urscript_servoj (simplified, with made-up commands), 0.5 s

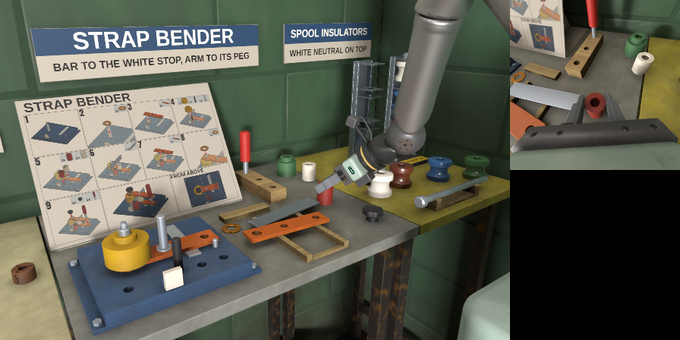R joints -3 35 -11 129 -45 -42 -158, 579 25 46, 70 33 -63, 42 -91 0, 37. Torso joints 528. Camera -101 646 404, 80 -50 -33, -54 -84 -2
servoj([-0.0467, 0.6093, -0.1934, 2.2496, -0.7930, -0.7254, -2.7653])
rq_move(170)
set_torso([0.528])

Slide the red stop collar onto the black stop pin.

servoj([-0.0502, 0.5611, -0.1873, 2.2556, -0.8333, -0.6884, -2.7365])
rq_move(183)
